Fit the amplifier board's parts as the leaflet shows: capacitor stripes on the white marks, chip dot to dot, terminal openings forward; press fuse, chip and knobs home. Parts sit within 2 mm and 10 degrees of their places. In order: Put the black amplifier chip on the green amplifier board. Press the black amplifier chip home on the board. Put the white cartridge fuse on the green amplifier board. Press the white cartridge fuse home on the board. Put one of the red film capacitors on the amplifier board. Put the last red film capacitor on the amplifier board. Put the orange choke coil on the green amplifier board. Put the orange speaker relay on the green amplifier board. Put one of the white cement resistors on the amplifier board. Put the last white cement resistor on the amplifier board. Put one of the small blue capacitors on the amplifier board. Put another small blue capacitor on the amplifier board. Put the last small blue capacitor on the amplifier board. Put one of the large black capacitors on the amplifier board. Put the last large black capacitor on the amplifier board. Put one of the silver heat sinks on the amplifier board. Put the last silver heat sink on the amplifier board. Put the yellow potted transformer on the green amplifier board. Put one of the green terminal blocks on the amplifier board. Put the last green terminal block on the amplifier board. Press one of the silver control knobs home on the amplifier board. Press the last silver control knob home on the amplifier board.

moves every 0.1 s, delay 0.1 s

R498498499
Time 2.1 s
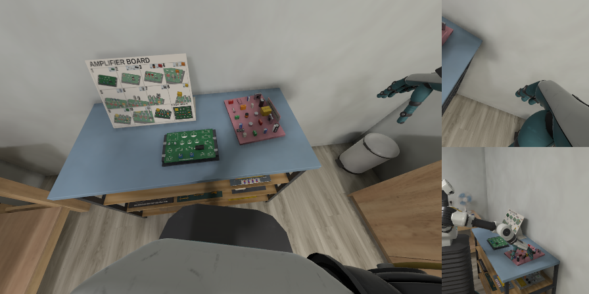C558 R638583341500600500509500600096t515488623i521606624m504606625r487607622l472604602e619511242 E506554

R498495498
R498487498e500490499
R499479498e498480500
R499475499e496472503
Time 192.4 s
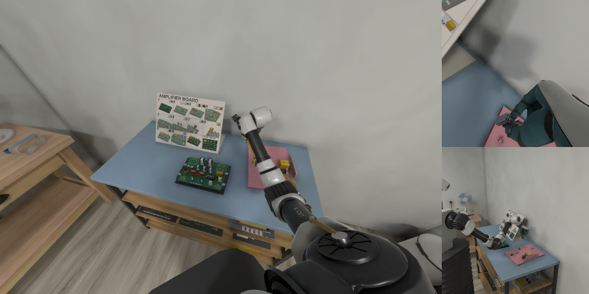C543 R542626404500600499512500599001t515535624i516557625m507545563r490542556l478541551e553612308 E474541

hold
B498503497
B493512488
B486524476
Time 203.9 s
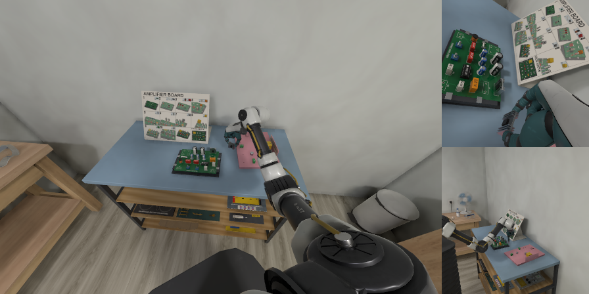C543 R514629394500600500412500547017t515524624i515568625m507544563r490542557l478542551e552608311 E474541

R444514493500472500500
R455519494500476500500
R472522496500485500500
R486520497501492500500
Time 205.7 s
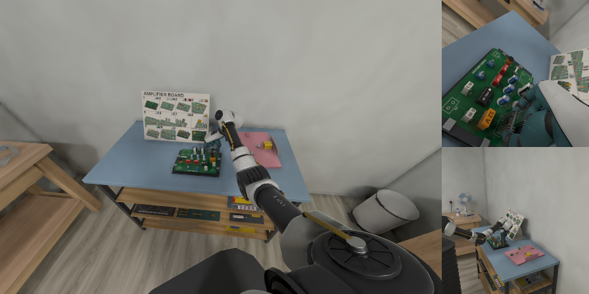C543 R491642392500600499400500508018t515524624i515568625m507545562r490543556l478542551e529602316 E474541

R499504498
hold
hold
hold
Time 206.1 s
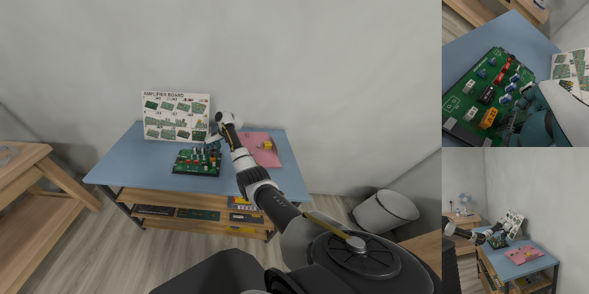C543 R491644392500600499400500508018t515524624i515568625m507545562r490543556l478542551e529602316 E474541

hold
Rt501509498i501491498
Rt499500500i500499500
Rt500498500i500502500
Rt500496500i500504500
Rt500493500i500508500m500499503r500499502l500499501
Rm500499506r501497503l501498505
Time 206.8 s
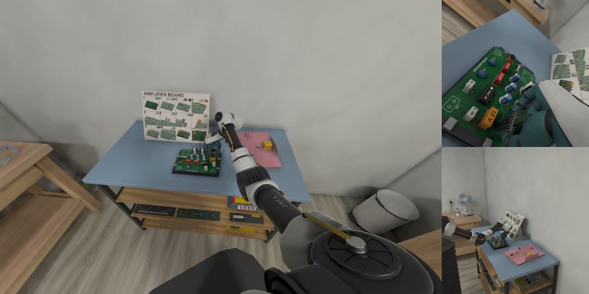C543 R491644392500600499400500508023t515520624i515572625m507545562r490543556l478542551e529602316 E474541

Rt500497500r500498506l500499503
Rm499500506r500499504l501499505
R500497499m499500506r500500503l501499504
Rr500500502
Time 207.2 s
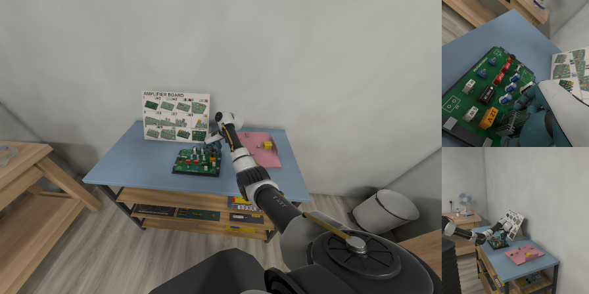C543 R491644392500600499400500508030t515516624i515577625m506544570r490540562l478540556e529602316 E474541

R500492499r500500502l500500502
R501483498m500500501r500500502
R511475502500505500500r500500502l500500501
R528474507500513500500r500500502
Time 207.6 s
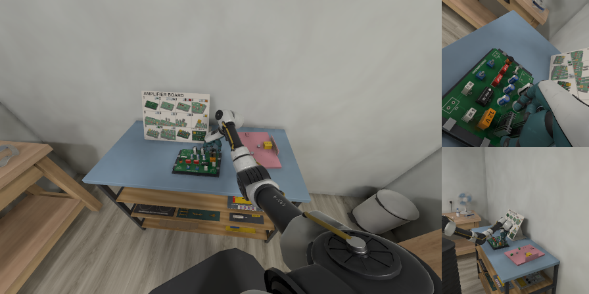C543 R492640392500600499400500509030t515516624i515578625m506544573r490540564l478540559e529602316 E474541

R546480511500522500500m500500501
R557489514500529500500
R562496515500532500500
R564498516501534500500
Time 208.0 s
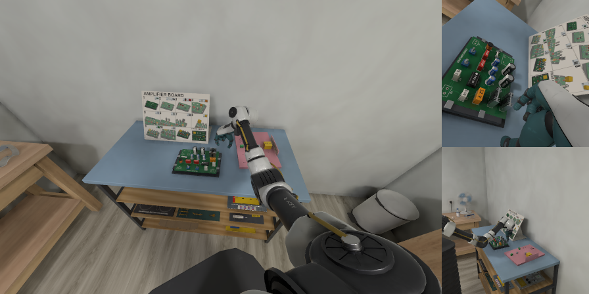C543 R510634397500600499408500539030t515516624i515578625m506544574r490540566l478539559e541604315 E474541

R562498516501533500500
R563498517501533500500
R562498517500533499500
R563499516500533499500
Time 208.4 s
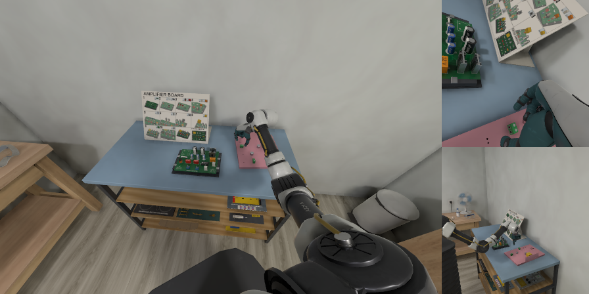C543 R534634404499600500434499575030t515516624i515578625m506544574r490540566l478539559e558606312 E474541

R563500516500533499500
R561500515501532499500
R556502514501530499500
R552506513501527499500
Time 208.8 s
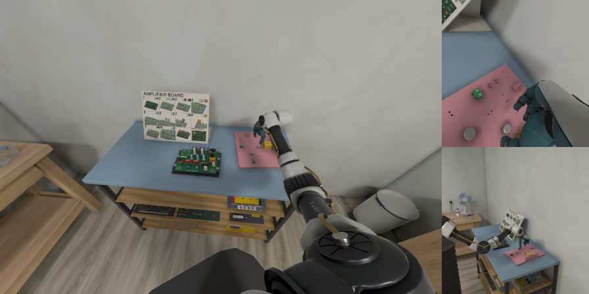C543 R558634411500600500472500596030t515516624i515578625m506544574r490540566l478539559e567604310 E474541

R542510511500521500500
R527513506500512500500
R513511502
R504506499
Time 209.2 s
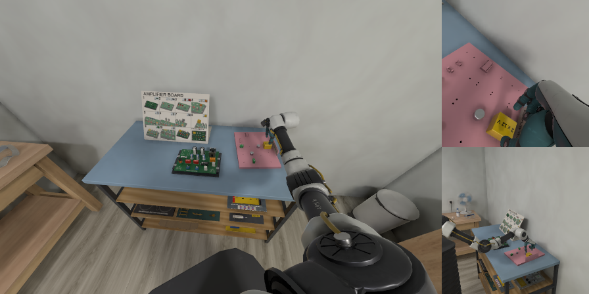C543 R573639415499600500496500600030t515516624i515578625m506544574r490540566l478539559e569601312 E474541

R500501499500500499500
hold
hold
R499502498
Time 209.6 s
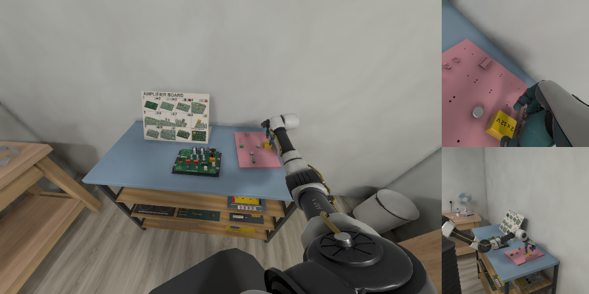C543 R574640416500600500497500600030t515516624i515578625m506544574r490540566l478539559e568601312 E474541

R498506498
R498510498
R499510498
R500510498501501500500
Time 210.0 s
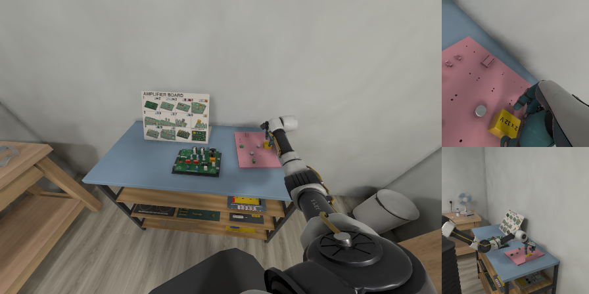C543 R573643416500600500496500600030t515516624i515578625m506544574r490540566l478539559e567601312 E474541

R500508498
R499505498
hold
hold
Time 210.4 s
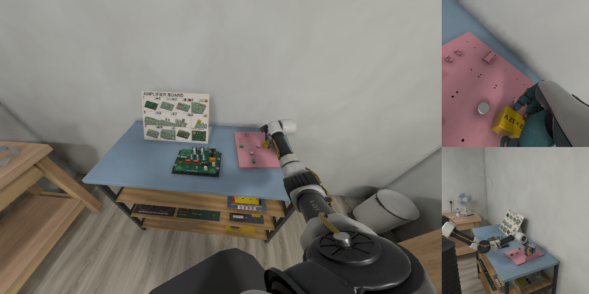C543 R574647416500600500497500600030t515516624i515578625m506544574r490540566l478539559e567603311 E474541

hold
Rt500505500i500495500
hold
Rt500505500i500494500
Rt500504500i500494500
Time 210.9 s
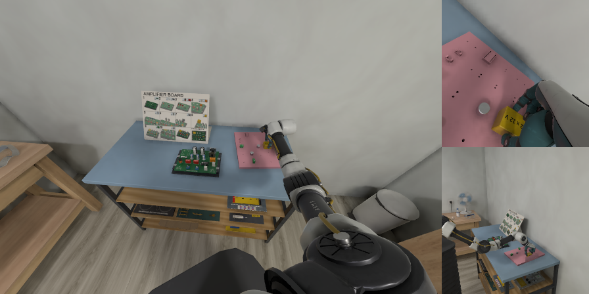C543 R574647416500600500497500600024t515520624i515574626m506544574r490540566l478539559e567603311 E474541

Rt500499500i500494500
Ri500494500
Rt501505499i501495499
Rt501513498i501488497m500500497r500501498l501500498
Rt502521495i503482494r500500497
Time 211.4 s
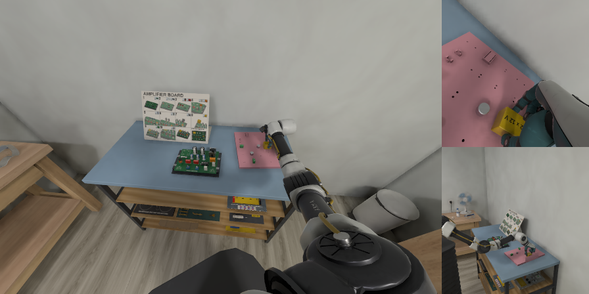C543 R574647416500600500497500600022t515519624i515569626m506544574r490540566l478539559e567603311 E474541

Rt502521495i503481494m500500497r500500497l501500497
R500496499t502521495i503480494m500500497r500500497
R499488499m500500497r500500497l500500498
R497477498m500500497r500500497l500500498
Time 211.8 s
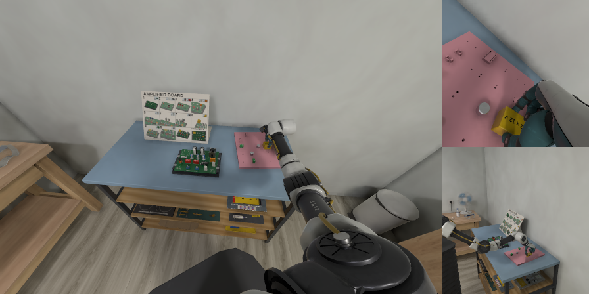C543 R574647416500600500497500600019t515522624i516568625m506544571r490540562l479539556e567603311 E474541

R488467497500501500500t502521495m500500497r500500497l500500498
R477463496500503500500
R463466495500504500500m500500497r500501497l500501498
R451472494500505500500
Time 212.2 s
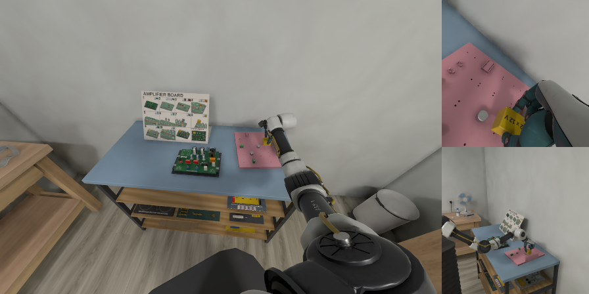C543 R569638415500600500499500600019t515522624i516568625m506544567r490540559l479540554e567602311 E474541

R442481493500505500500m500500497l500501498
R438486493500505500500
R438489492499505500500m500501498r499501499l500501499
R441491493499505500500
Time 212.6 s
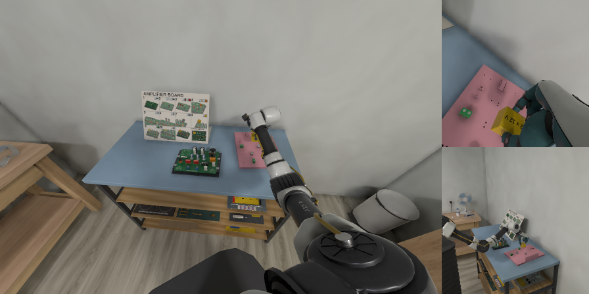C543 R549630413500600501506499600019t515522624i516568625m506544564r490541557l478541552e555606312 E474541

R454493494500504500500
R469495495r500502499
R485496497
R495497498500500500500
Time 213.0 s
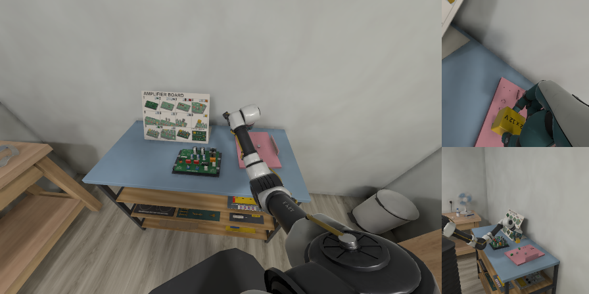C543 R531628411500600500511500599020t515522624i516568625m506545562r490542556l478542551e540608312 E474541

hold
hold
hold
B500500505
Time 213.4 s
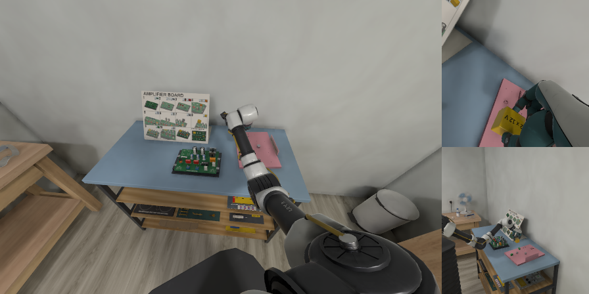C543 R529628411500600500511500599020t515522624i516568625m506545562r490543556l478542551e538608312 E474541

B500502519
B500503538
B501504550
B501503551
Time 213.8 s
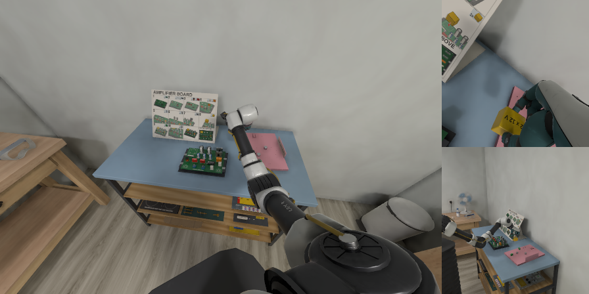C543 R529628411500600500511500599020t515522624i516568625m506545562r490543556l478542551e540608312 E474541

B500503542
B500502524
hold
R501497498
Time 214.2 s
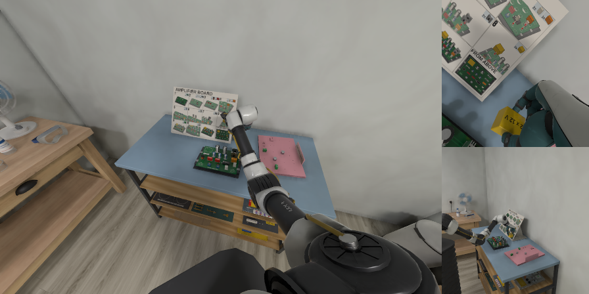C543 R530628411500600500511500599020t515522624i516568625m506545562r490543556l478542551e539608312 E474541

hold
hold
hold
hold
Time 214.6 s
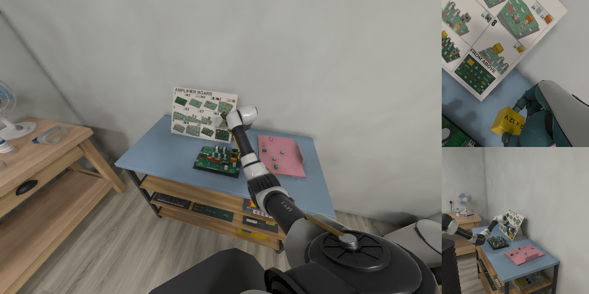C543 R529628411500600500511500599020t515522624i516568625m506545562r490543556l478542551e538608312 E474541

hold
R491497497
R480498496500501500500
R463499495500503500500
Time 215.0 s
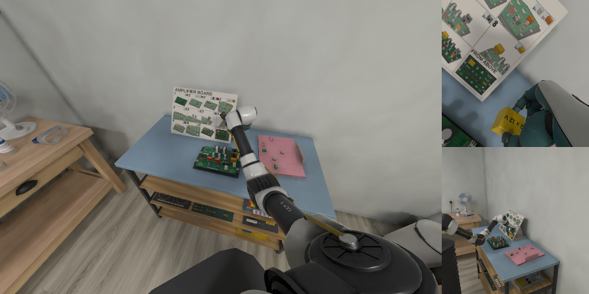C543 R527628411500600500511500599020t515522624i516568625m506545562r490543556l478542551e538608312 E474541

R451499494500504500500
R440499493500505500500
R435500492500505500500
R437504492500506499500
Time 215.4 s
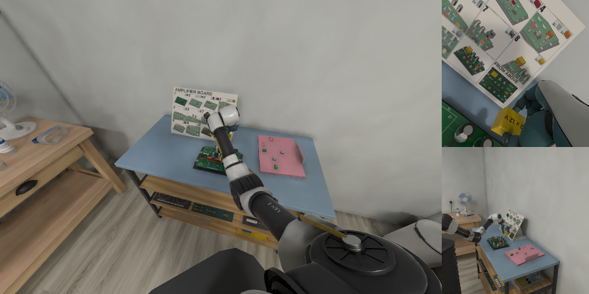C543 R508628409500600500517500599020t515522624i516568625m506545562r490543556l478542551e524607311 E474541

R443509492501505499500
R456518493501504500500
R469526495500503500500
R484525497500503500500
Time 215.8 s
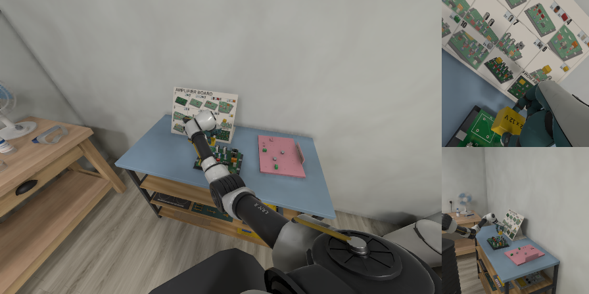C543 R488634406500600500523500597020t515522624i516568625m506545562r490543556l478542551e509603308 E474541

R492519498t503521495i502481494
R498510498
R499505498
hold
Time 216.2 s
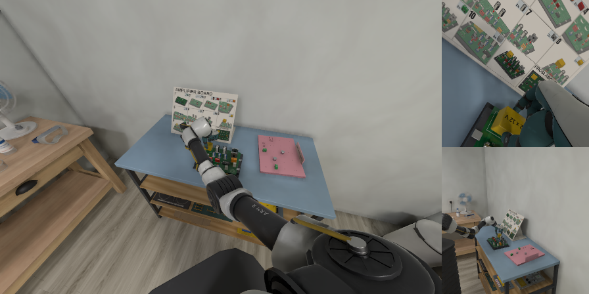C543 R485642406500600500525500597020t516522624i515568625m506545562r490543556l478542551e506603307 E474541

hold
hold
R500497500499498501500
R500498500499496501500
R501499500499496500500
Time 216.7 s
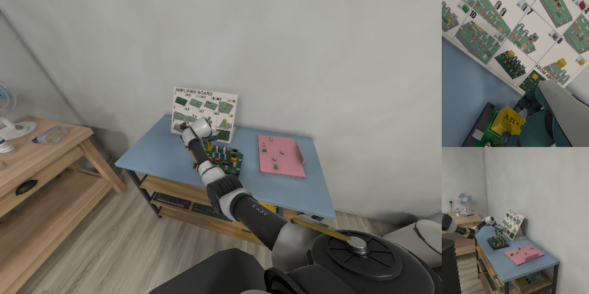C543 R485642406500600500524500597020t516522624i515568625m506545562r490543556l478542551e506603307 E474541

R500500499
R500501499t500521494
R499501499
R499503498
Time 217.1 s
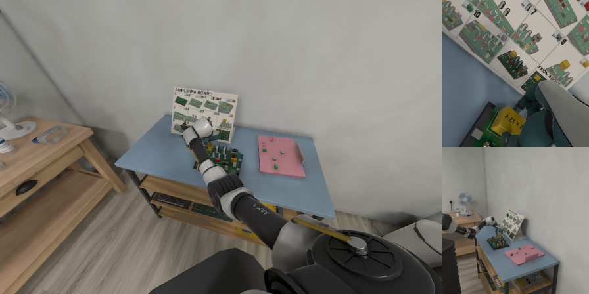C543 R485643407500600499521501598020t516522624i515568625m506545562r490543556l478542551e507603307 E474541

R499503498
hold
hold
hold
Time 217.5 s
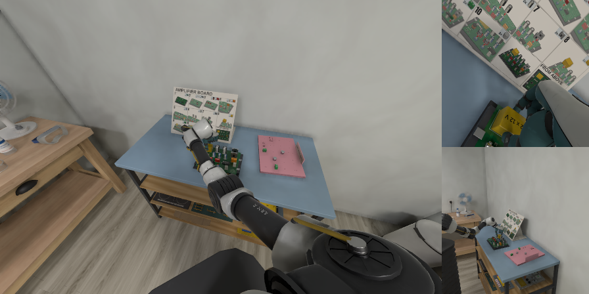C543 R485645406500600499521501598020t515522624i515568625m506545562r490543556l478542551e507603307 E474541

R500498499t501516497i503485496
Rt500505499i501495499
R500497499t500499500i500501500
Rt500497500i499503500
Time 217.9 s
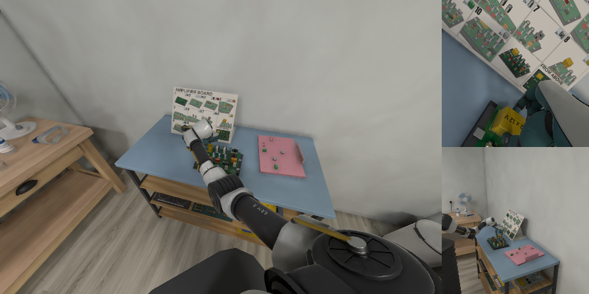C543 R485645407500600499521501598021t515521624i515569625m506545562r490543556l478542551e507603307 E474541

Rt500496500i499505500
Rt500495500i500507500m500499505r500498504l501498502
Rt500497500m500499506l501498503
Rt500501500i501502500m500500506r500498507l500498505
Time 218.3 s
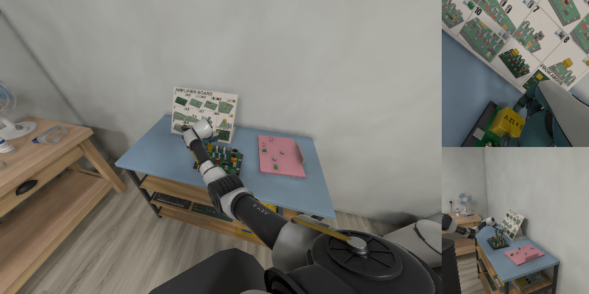C543 R485645407500600499521501598029t515516624i514575625m506544565r490542558l478540552e507603307 E474541

Rt500502500m500500506r500500504l500499504
Rm500500505r500500502
R500496498m500499504r500500502l501500502
R501488498m500500502r500500502
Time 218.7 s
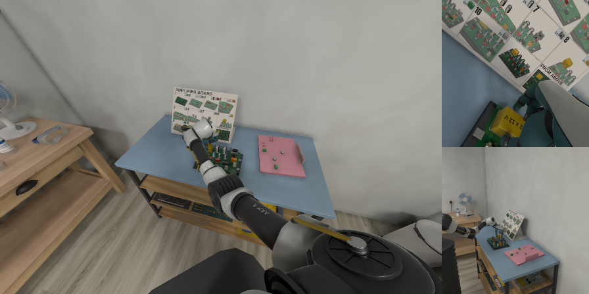C543 R485645407500600499521501598028t515517624i515576625m506544573r490541563l478539557e507603307 E474541

R504480498r500500502l501500502
R518474499502500500500r500500502
R535474498502499500500l500500501
R553481498503499499500r500499501
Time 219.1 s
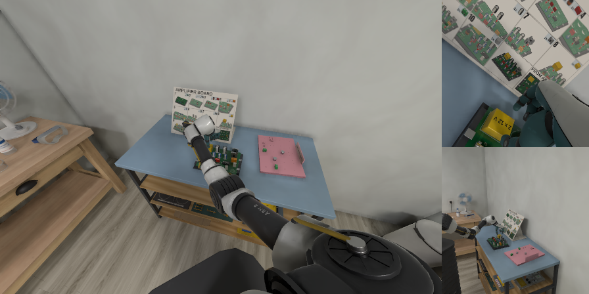C543 R490638406500600500521500598028t515518624i515576625m506544574r490541565l479539559e508603307 E474541

R561490498503498499500
R567497498503498499500
R567497498503498500500
R567497498503498499500
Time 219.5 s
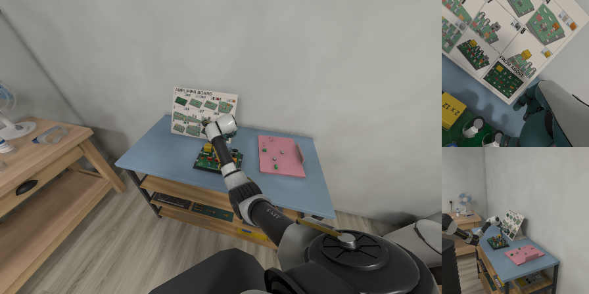C543 R513635406501600504518496598028t515518624i515576625m506544574r490540566l479539559e523612306 E474541

R567498497504498499500
R568499498504498499500
R566499498504499500500
R563500498503499500500
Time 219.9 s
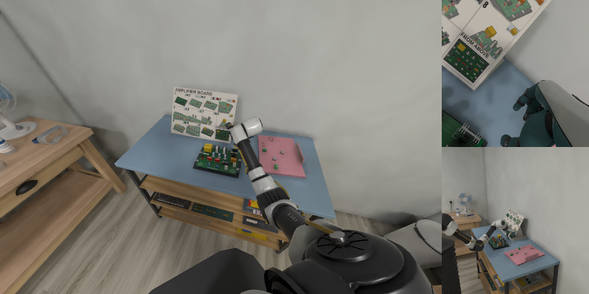C543 R540635406501600509516491598028t515518624i515576625m506544574r490540566l479539559e546616304 E474541

R558503497503499499500
R553508498503499499500
R545512498503499500500
R530515498
